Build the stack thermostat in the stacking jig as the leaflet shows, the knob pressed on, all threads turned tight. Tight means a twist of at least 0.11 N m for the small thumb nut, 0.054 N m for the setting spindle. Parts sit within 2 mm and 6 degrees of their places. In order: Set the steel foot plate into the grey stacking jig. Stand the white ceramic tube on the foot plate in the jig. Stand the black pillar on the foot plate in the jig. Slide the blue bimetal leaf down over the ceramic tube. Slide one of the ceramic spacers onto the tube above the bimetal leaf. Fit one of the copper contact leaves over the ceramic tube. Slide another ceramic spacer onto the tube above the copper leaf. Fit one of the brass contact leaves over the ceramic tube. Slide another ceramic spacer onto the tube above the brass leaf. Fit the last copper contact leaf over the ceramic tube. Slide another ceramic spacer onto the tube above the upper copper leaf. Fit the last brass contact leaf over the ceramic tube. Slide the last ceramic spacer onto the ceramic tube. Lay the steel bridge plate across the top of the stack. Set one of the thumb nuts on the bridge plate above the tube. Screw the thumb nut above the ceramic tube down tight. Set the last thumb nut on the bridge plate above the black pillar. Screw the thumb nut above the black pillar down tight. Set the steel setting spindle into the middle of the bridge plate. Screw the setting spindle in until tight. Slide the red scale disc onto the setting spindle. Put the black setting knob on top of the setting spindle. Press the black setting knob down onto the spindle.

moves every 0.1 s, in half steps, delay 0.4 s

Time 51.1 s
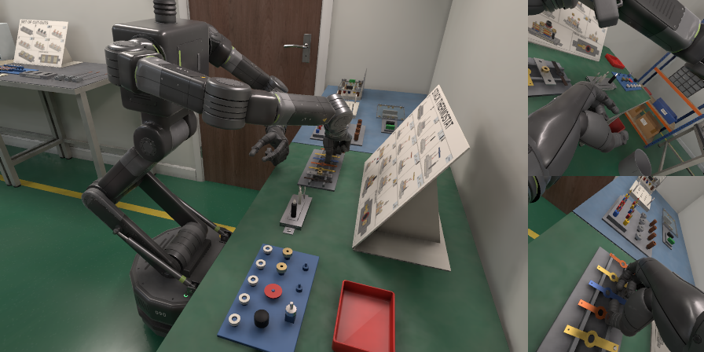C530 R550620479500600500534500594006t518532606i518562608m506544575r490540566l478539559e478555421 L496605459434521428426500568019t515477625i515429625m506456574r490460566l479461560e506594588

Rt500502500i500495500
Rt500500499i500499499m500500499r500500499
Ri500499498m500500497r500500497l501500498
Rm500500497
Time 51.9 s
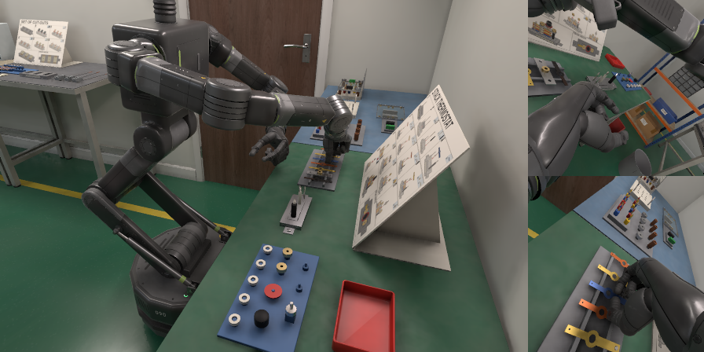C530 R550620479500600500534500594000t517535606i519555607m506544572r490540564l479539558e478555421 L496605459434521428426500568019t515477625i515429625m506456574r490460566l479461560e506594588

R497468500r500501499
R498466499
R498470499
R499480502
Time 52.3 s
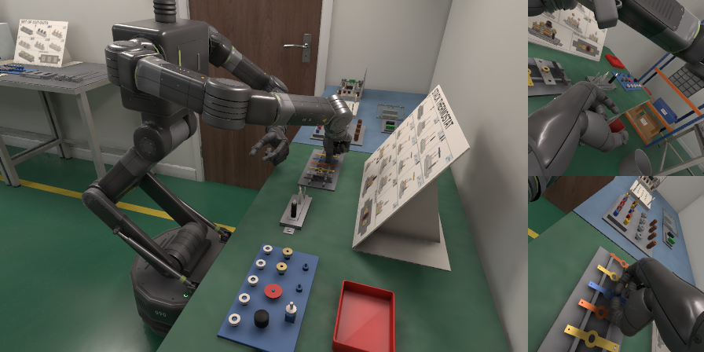C530 R550619480500600500534500594000t517535606i519555607m506544569r490540562l479540555e478554421 L496605459434521428426500568019t515477625i515429625m506456574r490460566l479461560e506594588

hold
R499496502
hold
hold
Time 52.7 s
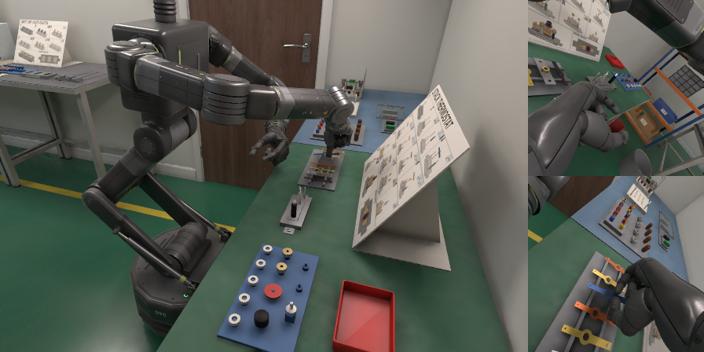C530 R550613479500600500534500594000t517535606i519555607m506544568r490541561l479540555e478552420 L496605459434521428426500568019t515477625i515429625m506456574r490460566l479461560e506594588

R493490490502506501500
R486482475503514502500
R478470452505528504500e463472449
R470464436505540504500e448460435
R465462425505550506500e437456430
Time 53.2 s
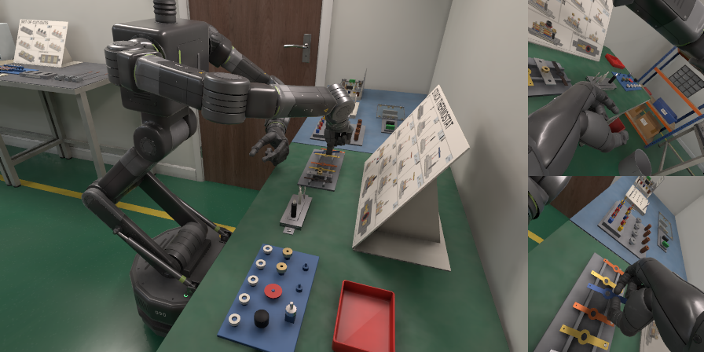C530 R550613479500600500534500594000t517535606i519555607m506544568r490541561l479540555e477551419 L496605459434521428426500568019t515477625i515429625m506456574r490460566l479461560e506594588

R463468421507556507500e432460434
R465478423509558509500
R465484425509560509500
R464492427509560509500
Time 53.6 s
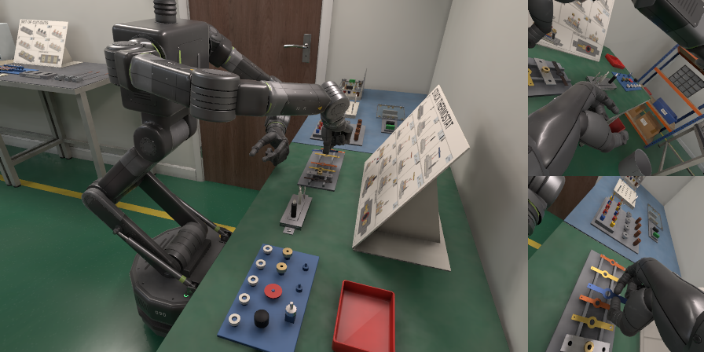C530 R546607470498600503552498585000t517535606i519555607m506544568r490541561l479540555e468545408 L496605459434521428426500568019t515477625i515429625m506456574r490460566l479461560e506594588

R465494428506558509500
R467494427506558509500e437466467
R467492427507560507500
R465494425507560507500
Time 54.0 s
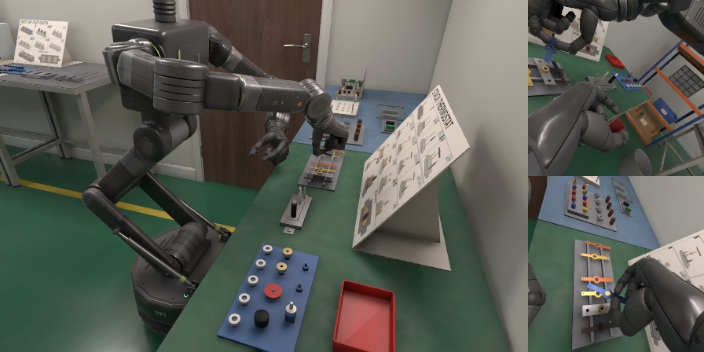C530 R539604455495599510581498559000t517535606i519555607m506544568r490541561l479540555e455539397 L496605459434521428426500568019t515477625i515429625m506456574r490460566l479461560e506594588

R463494424507560507500
R460494419506560509500
R459494416506558509500
R461496420507552507500e442502481
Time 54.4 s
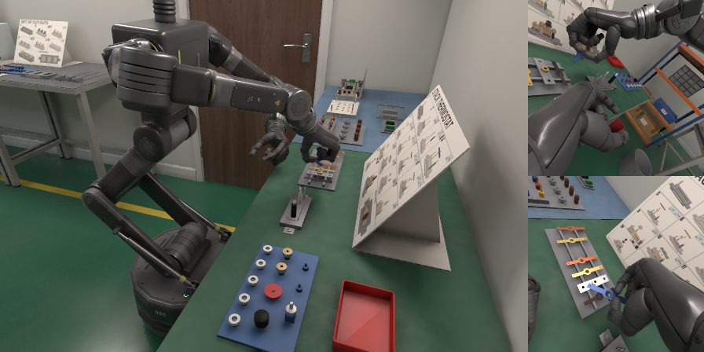C530 R533603443495599515596500529000t517535606i519555607m506544568r490541561l479540555e446534393 L496605459434521428426500568019t515477625i515429625m506456574r490460566l479461560e506594588

R465500428505544506500e451502487
R475512450504530505500e467504491
R485522469500516503500
R493530490
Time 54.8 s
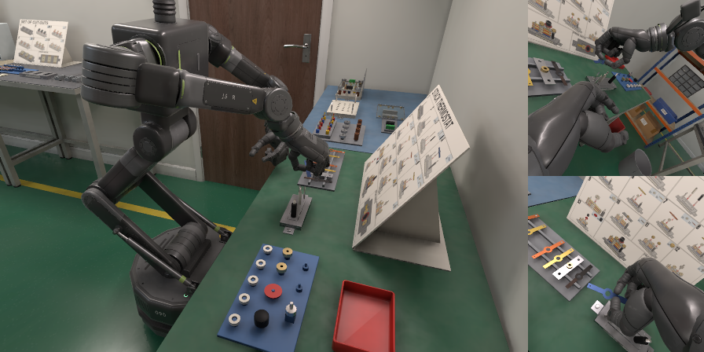C530 R525602426498598522599505486000t517535606i519555607m506544568r490541561l479540555e431534387 L496605458434521428426500568019t515477625i515429625m506456574r490460566l479461560e506594588

R497528498
R497526500500500500500
R499520502
R499512502
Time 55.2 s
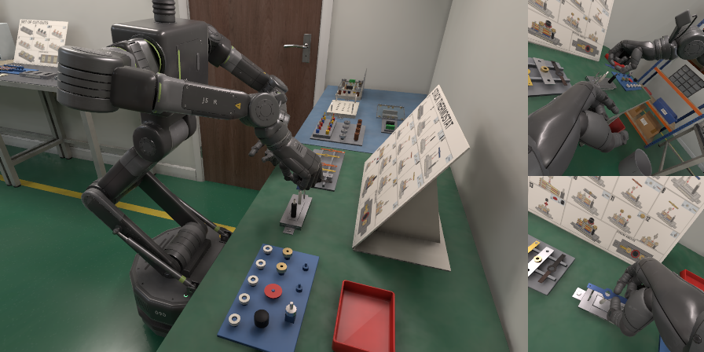C530 R521605417499597525595508469000t517535606i519555607m506544568r490541561l479540555e426535386 L496605459434521428426500568019t515477625i515429625m506456574r490460566l479461560e507594588

hold
hold
hold
Rt501503499
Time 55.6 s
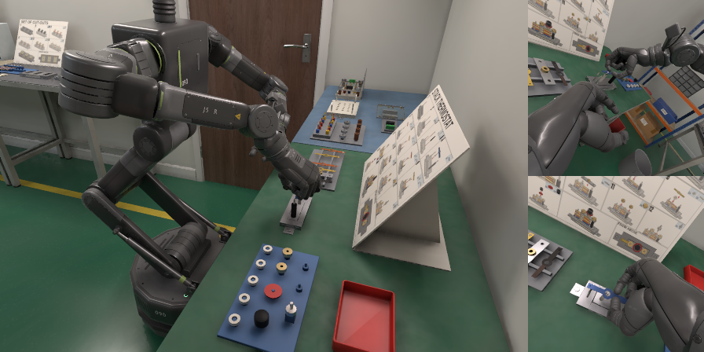C530 R521610416499597525595509469000t517535606i519555607m506544568r490541561l479540555e427537386 L496605459434521428426500568019t515477625i515429625m506456574r490460566l479461560e506594588

hold
R499496504
hold
hold
hold
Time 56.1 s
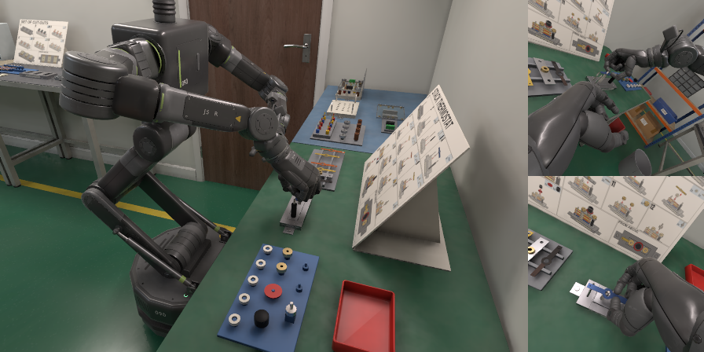C530 R521611416499597525595509469000t517535606i519555607m506544568r490541561l479540555e427537386 L496605459434521428426500568019t515477625i515429625m506456574r490460566l479461560e506594588

R499496504486502509500
R501498506471502516500
R503498507467502515500
R501500506473502510500e539478514
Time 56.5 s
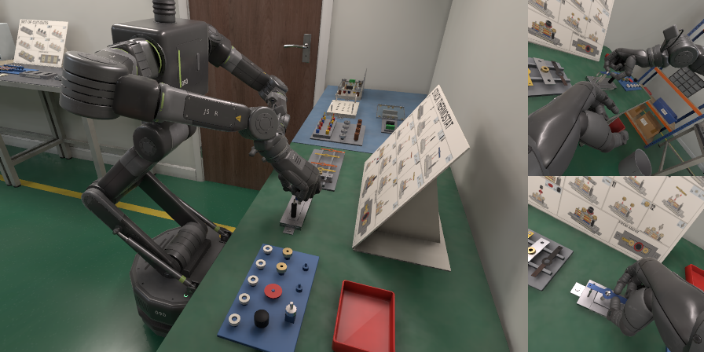C530 R521611416499597525595509469000t517535606i519555607m506544568r490541561l479540555e427537386 L496605459434521428426500568019t515477625i515429625m506456574r490460566l479461560e506594588

R499500504484500506500
R498500503
R497502500
R497500498
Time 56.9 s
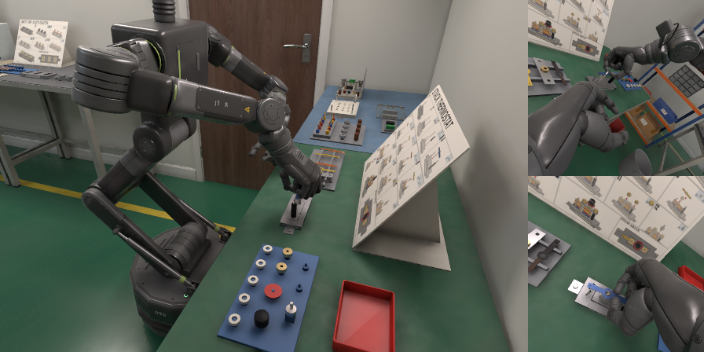C530 R521611416491599509593511466000t517535606i519555607m506544568r490541561l479540555e435534389 L496605459434521428426500568019t515477625i515429625m506456574r490460566l479461560e507594588

R497500498
hold
R499500502501500498500
R499502502504500498500
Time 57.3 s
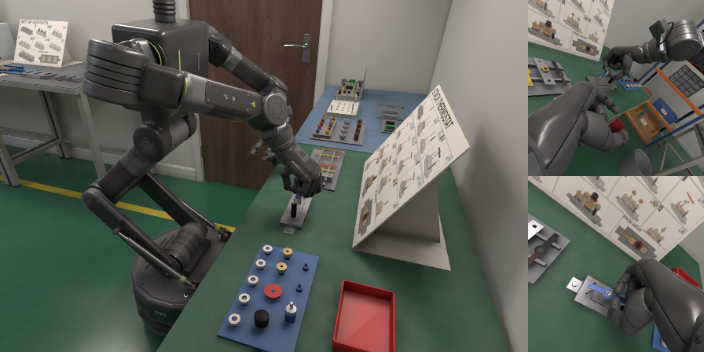C530 R521611416490599504593511466000t517535606i519555607m506544568r490541561l479540555e436533389 L496605458434521428426500568019t515477625i515429625m506456574r490460566l479461560e506594588

R499502502507500497500
R499502502508500499500
hold
hold
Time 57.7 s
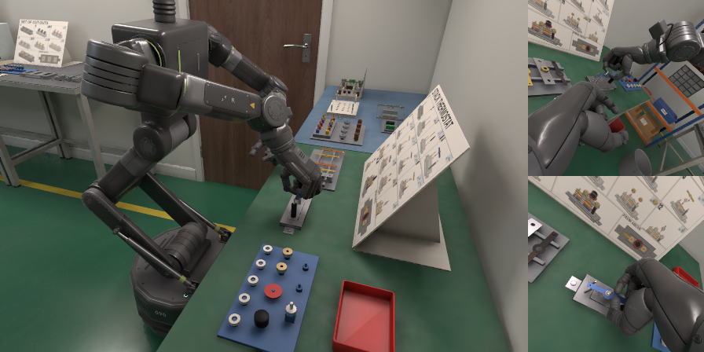C530 R521612416490599505593511466000t517535606i519555607m506544568r490541561l479540555e436533389 L496605459434521428426500568019t515477625i515429625m506456574r490460566l479461560e506594588

R499496504501500498500
hold
hold
R499504502493500500500
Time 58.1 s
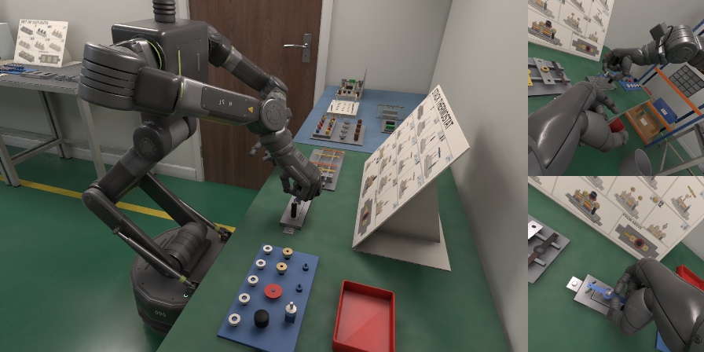C530 R521613416491599509593512466000t517535606i519555607m506544568r490541561l479540555e435534388 L496605458434521428426500568019t515477625i515429625m506456574r490460566l479461560e506594588

R498510503485500497500
R498514506479500495500e515514503
R498514506477500494500e515524503
R498514506476498495500
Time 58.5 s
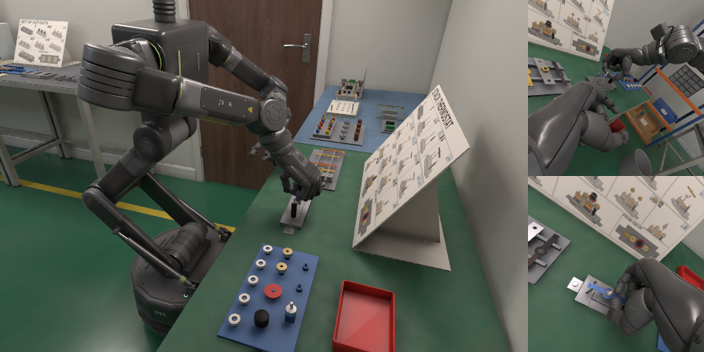C530 R521612416491599510593511466000t517535606i519555607m506544568r490541561l479540555e434534388 L496605459434521428426500568019t515477625i515429625m506456574r490460566l479461560e506594588

R499514504478498496500
R499514504484498496500
R499514504491500499500t501502499i500499500
R499506502t500501500
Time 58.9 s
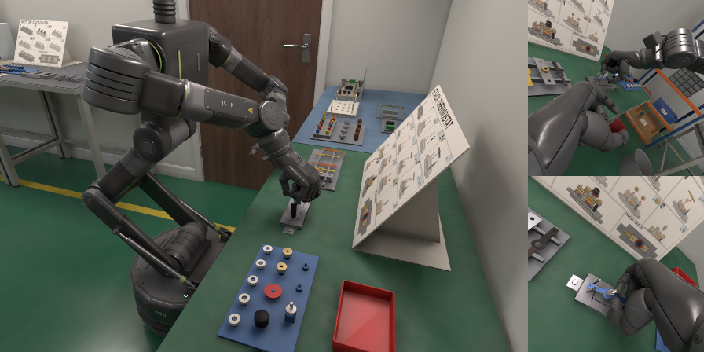C530 R521615416494600498594505465000t517535606i519555607m506544568r490541561l479540555e436536389 L496605459434521428426500568019t515477625i515429625m506456574r490460566l479461560e506595588

Rt500499500i500501500
Rt500498500
R499496502t500497500i500502500
R499490502t500495501i499506500m500500501r500500501l500500501
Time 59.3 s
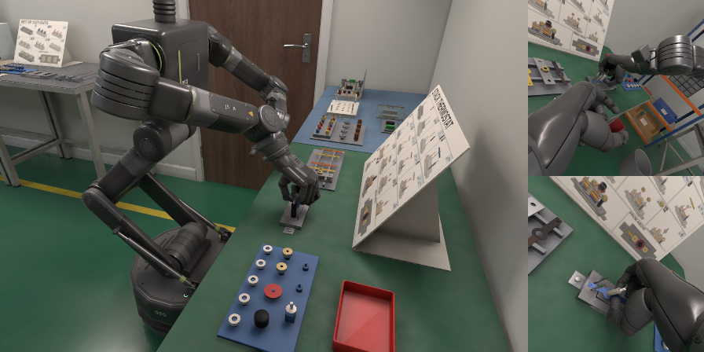C530 R521619416496599487594499466000t517535606i519555608m506544568r490541561l479540555e440538390 L496605459434521428426500568019t515477625i515429625m506456574r490460566l479461560e506594588

R499480502501500498500t500496500i499507500m500500502r500500502l500500502
R497462500505500496500t500498500m500499503r500499503l500499503
R497446500511500495500m500499503r500499503
R498426499516500494500m500500502l500500502
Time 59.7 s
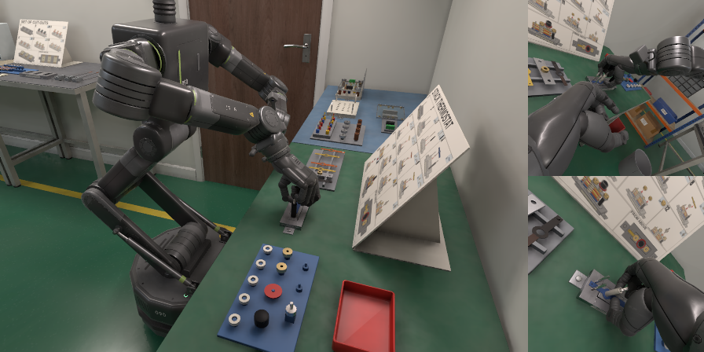C530 R521619416496599487594500466003t517533606i519557608m506544568r490541561l479540555e440538390 L496605459434521428426500568019t515477625i515429625m506456574r490460566l479461560e506594588

R498420499518500496500m500500502r500500502l500500502e463474490
R500430500514500495500
R499452502508500499500m500501502
R498476503
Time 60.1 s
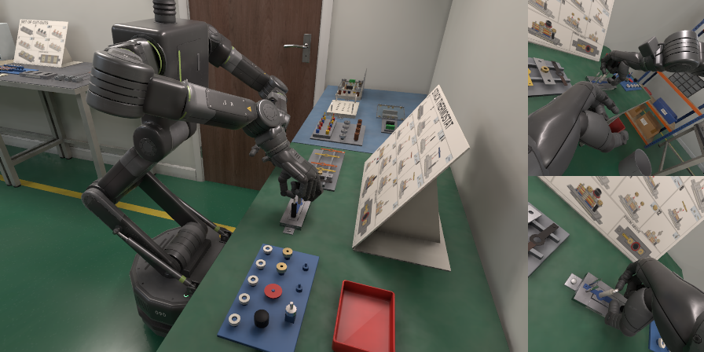C530 R521611416498600491594499465008t517530607i518563608m506543572r491540564l479539558e434536388 L496605459434521428426500568019t515477625i515429625m506456574r490460566l479461560e506594588

R499488502
hold
hold
Rt500500501i500501502m500500501
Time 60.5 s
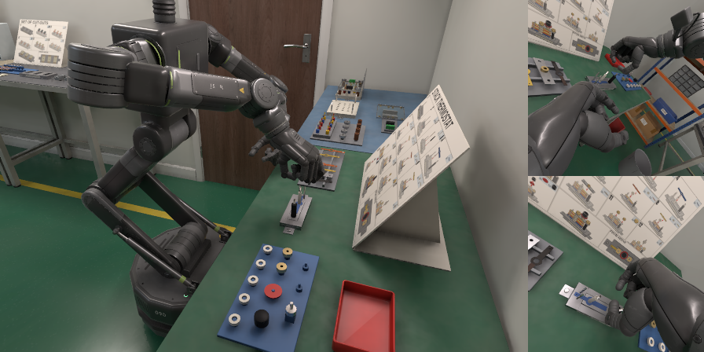C530 R521601416500600499594500465008t517530607i518563608m506543573r491540566l478539560e430533387 L495605459434521428426500568019t515477625i515429625m506456574r490460566l479461560e506594588

Rt501493509i499510511m499501512
Rt501478517i501525517m498513534
Rt499466515i505535513m499542546
Rt500469507m500556535
Rt497480499i505511499m502542514
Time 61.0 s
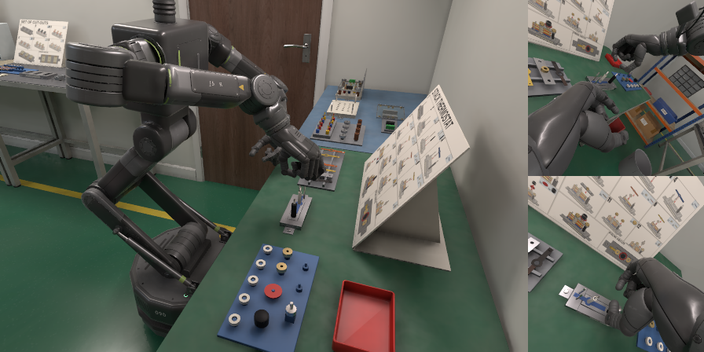C530 R521599416500600500594500465012t518528610i517567613m506543578r491540566l478539560e430533387 L496605459434521428426500568019t515477625i515429625m506456574r490460566l479461560e506594588

Ri502505498m502524501
hold
Ri501506498
Rm500502500
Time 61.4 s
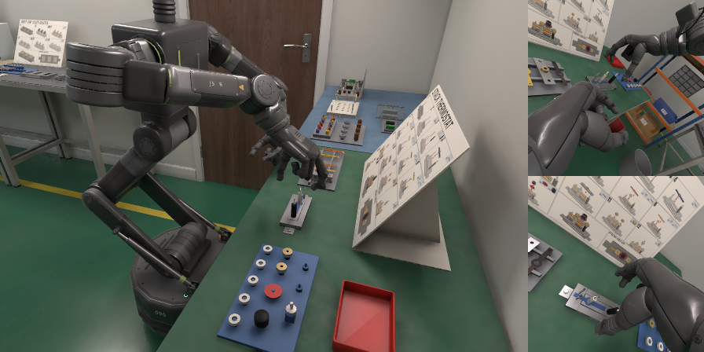C530 R521599416500600500594500465088t517493625i522601626m505591626r491540566l478539560e430533387 L496605459434521428426500568019t515477625i515429625m506456574r490460566l479461560e506594588

Rt500508501i501500500m500497500
R497498498t500513501i500493500m500491500
R495496494500502497500t500516501i500490500m500488500
R490496483501506498500t500514500i500492499m500488500
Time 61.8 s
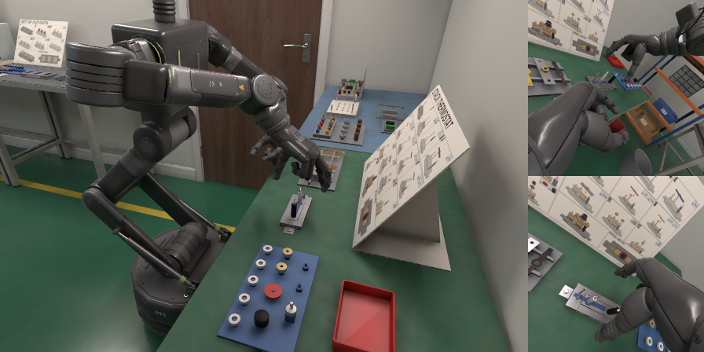C530 R521599416500600500594500465096t515488623i523602625m507606625r491540566l478539560e430533387 L496605459434521428426500568019t515477625i515429625m506456574r490460566l479461560e506594588

R485496477500512500500t500513500i500491499m500488500
R480496463500516500500t500514500i500489500m500488500
R477494456498522499500t500513500i500488500m500488500
R473494448500526500500t500511500i500488500m500488500
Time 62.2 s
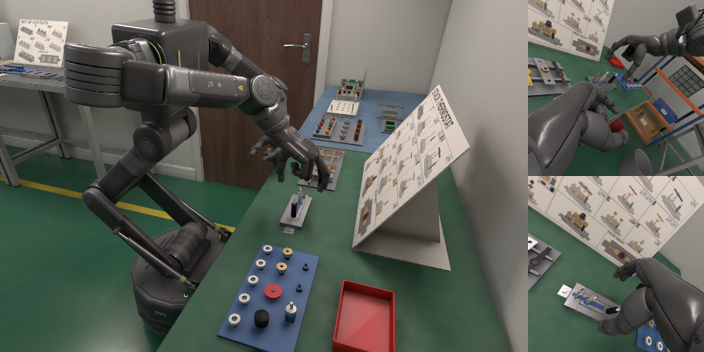C530 R520599414501600500593500464072t515505624i524592626m506593625r491540566l478539560e428533387 L496605459434521428426500568019t515477625i515429625m506456574r490460566l479461560e506594588

R471494447500530500500t500509500i500488500m500488500
R470496446500532500500t500497500i500495500m500495500
R471496447498534499500t500502499i500498499r499500499l500500499e478500499
R473496448499534502500t500501500i500497500m500498500r499500500l501500500
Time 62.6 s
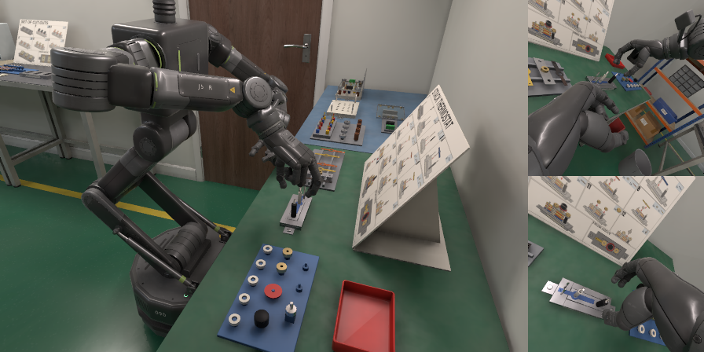C530 R516599406501600500588500452041t515521624i524577625m506578625r491540566l478539560e423535386 L496605459434521428426500568019t515477625i515429625m506456574r490460566l479461560e506594588

R475494450499534502500t500503500i500496500m500495500
R475494450499534502500t500503500i500496500m500495500
R473494448498532499500i500499500m500499500
R473494448500530500500t500504500i500499500m500499500r500500498l500500498
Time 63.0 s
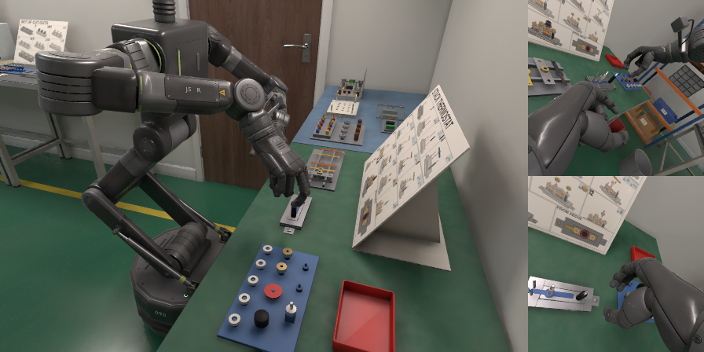C530 R511599395501600500575499434032t515524624i524571625m506572625r490540566l479539559e418535385 L496605458434521428426500568019t515477625i515429625m506456574r490460566l479461560e507594588

R473496451500530500500t500499500r501500500l500499500
R478498459500526500500t500502500i500498500m500497500r500500499l500500499
R482502467500522500500t500499500i500499500m500499500r500500501l500500501
R488506476499518502500
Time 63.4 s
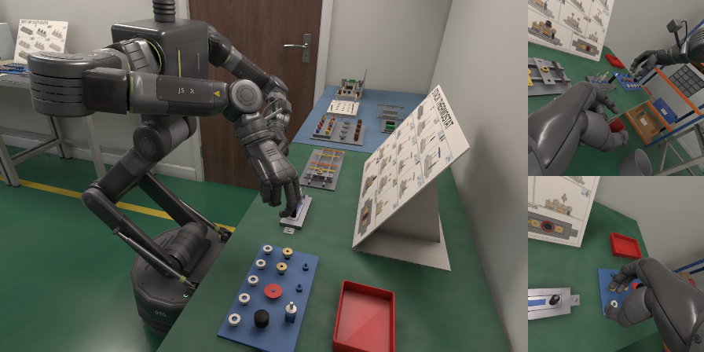C530 R506598385501600500559500420025t515527624i524568625m506568625r490540565l479539559e415536385 L496605459434521428426500568019t515477625i515429625m506456574r490460566l479461560e507594588

R492512487499516502500i500501500m500501500
R496522495497512500500
R498526499498512499500
R497524500e513500499
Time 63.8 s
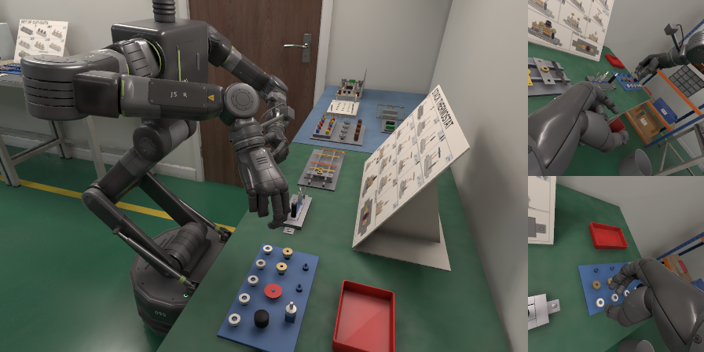C530 R502599378500600500546500411024t515527624i524566625m506566625r490540566l478539559e413537384 L496605459434521428426500568019t515477625i515429625m506456574r490460566l479461560e507594588

R499514502500506500500e509496501
hold
R499500504
hold
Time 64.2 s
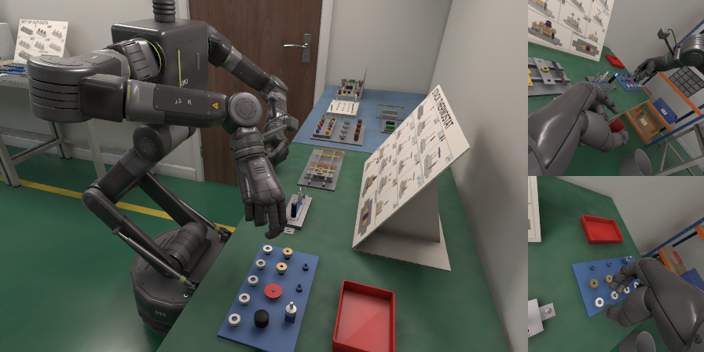C530 R502604377500600500539499408025t515527624i524567625m506567625r490540566l478539560e416538384 L496605459434521428426500568019t515477625i515429625m506456574r490460566l479461560e507594588

hold
R499496502
R499502502
R499512502
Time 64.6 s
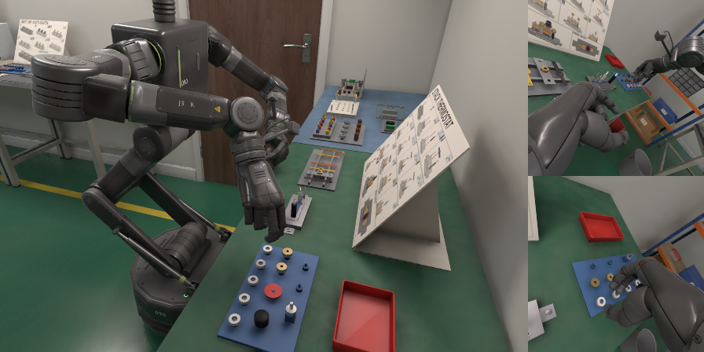C530 R502605377500600500538500407025t515527624i524567625m506567625r490540566l478539560e416537385 L496605459434521428426500568019t515477625i515429625m506456574r490460566l479461560e507594588

R499526502
R499536502
R499540502
R499534502
R499526502
R499516504
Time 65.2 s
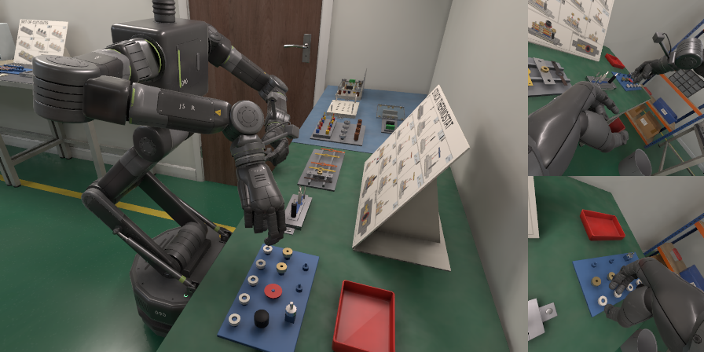C530 R502608377500600499538500407025t515527624i524567625m506567625r490540566l478539560e417539385 L496605459434521428426500568019t515477625i515429625m506456574r490460566l479461560e507594588

R499508504t500504500i500496500m500495500
R500502503
R499500502t500504500i500495500m500495500
Rt500503500i500495500m500495500
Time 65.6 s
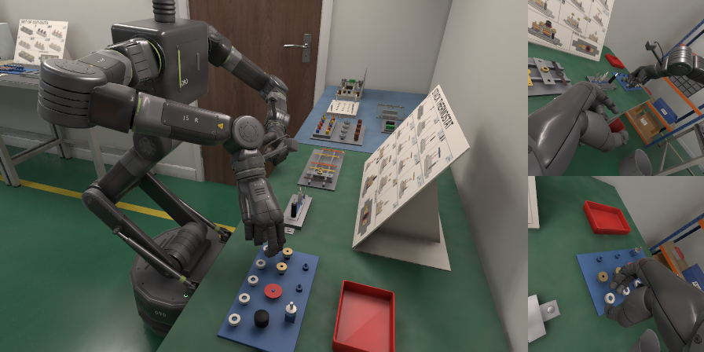C530 R501615377500600500538500407025t515527624i524567625m506567625r490540566l478539560e419540385 L496605458434521428426500568019t515477625i515429625m506456574r490460566l479461560e507594588

Rt500503500i500495500m500495500
Rt500499500i500495500m500499500
Rt500501500i500499500m500498499
Rt500505499i499498499m500496498r500500499l501500499
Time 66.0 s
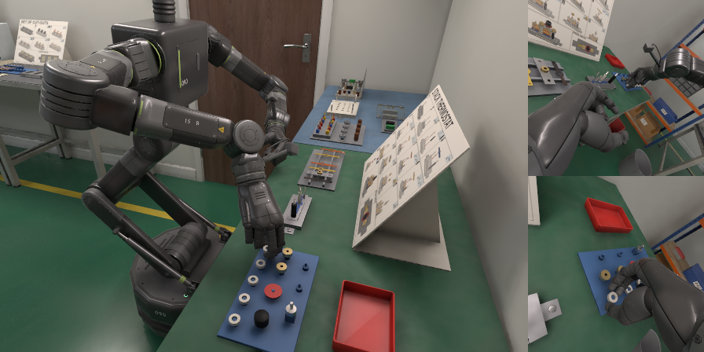C530 R502616377500600499538500407016t515531624i524562625m506561625r490540566l478539560e419540385 L496605459434521428426500568019t515477625i515429625m506456574r490460566l479461560e507594588

R498494503t500507499r500500497l501500497
R498488503i500497499
R499480502i500497499m499495498r500500497l500500497
R499472502r500500497
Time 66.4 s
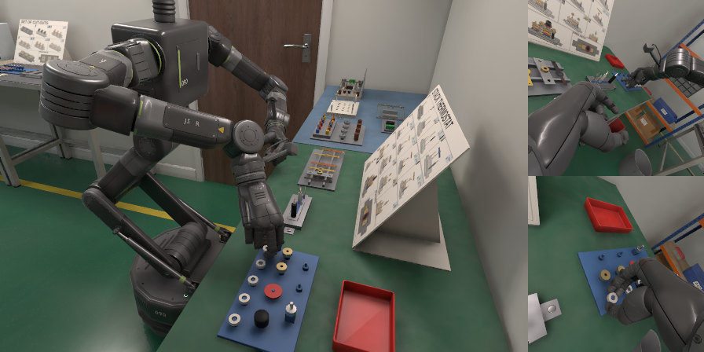C530 R502616377500600499538499407014t515531624i524559626m507560626r490540566l478539560e419540385 L496605458434521428426500568019t515477625i515429625m506456574r490460566l479461560e507594588

R499466502l500501498
R499466502e491486499
R499472502t500506498m500496499r500501499l500501498
hold
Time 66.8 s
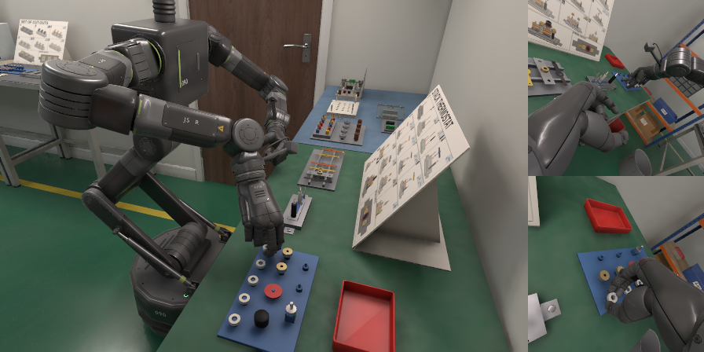C530 R501615377500600500538500407012t515532625i524559625m507560626r490540563l479539557e418540385 L496605458434521428426500568019t515477625i515429625m506456574r490460566l479461560e507594588

hold
Rr500501499
hold
R499496504
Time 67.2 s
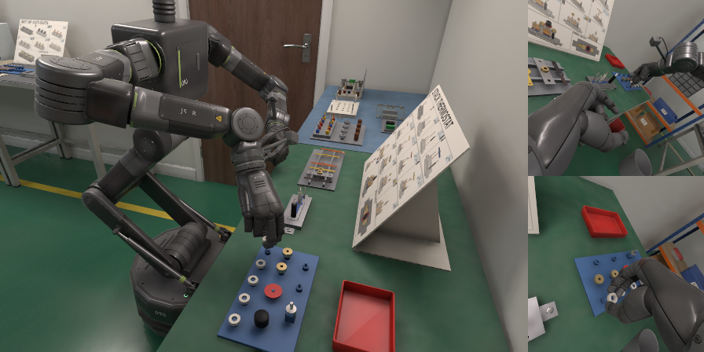C530 R502609377500600499538499407012t515532625i524559625m506559626r490540560l478540554e417538385 L496605459434521428426500568019t515477625i515429625m506456574r490460566l479461560e507594588

R503490512500496500500
R510482527500490500500
R520468547500476500500
R528458567497464500500
